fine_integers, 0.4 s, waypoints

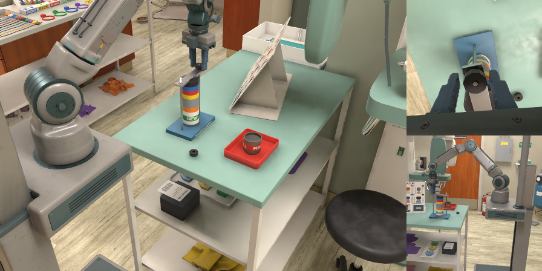R 628 -41 222, 0 0 -100, -10 -99 0, 39. Base. Camera -455 -750 820, 69 44 -57, 54 -84 0
62770,-4121,22209,31341,-1638,25,3850,0,0,0

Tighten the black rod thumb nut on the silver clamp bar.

62760,-4230,22203,28578,12996,62,3850,0,0,-2
